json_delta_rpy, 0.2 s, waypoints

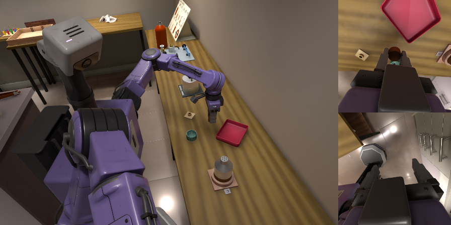R 328 -491 290, 0 0 -100, 0 -100 0, 94. L 430 335 100, 0 1 -100, 11 -99 -1, 34. Base. Camera 337 -438 800, -11 76 -65, 99 6 -9

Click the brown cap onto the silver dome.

{"right": {"position": {"x": -0.1, "y": -0.1, "z": 0.0}, "rotation": {"roll": 0.1, "pitch": 0.0, "yaw": 0.0}}, "left": {"position": {"x": 5.2, "y": -62.3, "z": 18.9}, "rotation": {"roll": -0.4, "pitch": -0.1, "yaw": 0.0}, "grip": 0.14}}
